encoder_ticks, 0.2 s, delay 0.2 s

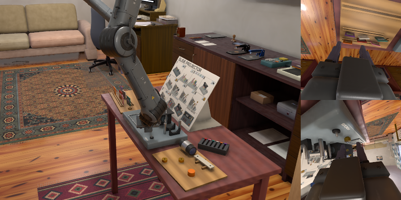R joints -33 14 -4 66 -47 8 141, 104 -141 80, 35 71 -61, -90 44 0, 34. L joints 8 62 -56 94 -45 -30 82, 267 398 171, 0 0 -100, -27 -96 0, 59. Torso joints 729. Base. Camera -540 -1175 718, 50 77 -39, 84 -54 1
1674,2203,2002,2794,1516,2143,3649,34,2141,2758,1416,3115,1533,1708,2976,59,729,0,0,2048

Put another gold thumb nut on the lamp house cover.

1669,2234,1943,2920,1565,1927,3670,34,2141,2759,1416,3116,1533,1707,2976,59,728,0,0,2048
